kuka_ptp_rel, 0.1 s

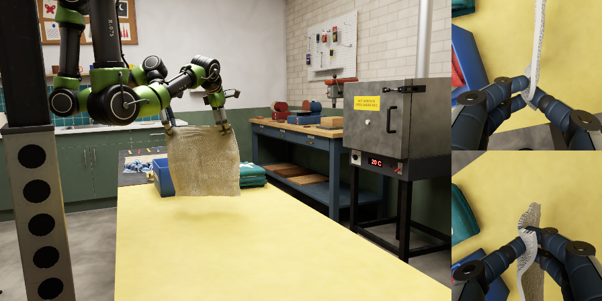R joints -17 -7 120 19 -69 140, 483 -74 1096, 24 -3 -97, -59 -80 -12, 0, tips 0 -7 145, 12 5 147, -12 3 148. L joints -25 -18 132 38 -104 91, 322 44 1100, 24 -5 -97, -53 -84 -8, 0, tips 0 7 146, 12 -6 147, -12 -6 147. Torso joints 840. Base. Camera -110 -1109 1227, 49 86 -17, 86 -50 -4

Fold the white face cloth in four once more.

R: PTP_REL {A1 0.18, A2 -0.20, A3 0.16, A4 0.53, A5 0.22, A6 -0.62}
